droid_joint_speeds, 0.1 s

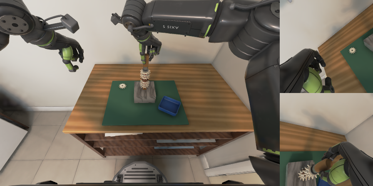R joints 116 9 -102 79 -100 96 -78, 554 -33 1079, 1 0 -100, 81 -59 1, 22, tips 15 27 124, 24 65 126, 6 63 124, -10 42 59, -22 41 54. L joints 100 59 -67 118 77 -96 55, 452 240 1110, 0 1 -100, -100 0 0, 18, tips 17 -24 106, 17 -70 107, 6 -44 74, -10 -40 66, -22 -40 59. Torso joints 383. Base. Head 0 49. Camera 102 2 1349, 66 0 -75, 0 -100 0

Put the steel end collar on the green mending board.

[0.01, 0.00, 0.01, -0.01, 0.01, 0.01, -0.01, 0.93, 0.000, 0.000, 0.000, -0.005, -0.015, -0.001, 0.000, -0.010, -0.002, 0.000, 0.000, 0.000, 0.000, 0.000, 0.000, 0.00, 0.00, 0.00, 0.00, 0.00, 0.00, 0.00, 0.81, 0.000, 0.000, 0.000, 0.000, 0.000, 0.000, 0.000, 0.000, 0.000, 0.000, 0.000, 0.000, 0.000, 0.000, 0.000, 0.000, 0.000, 0.000, 0.00, 0.00, 0.00]
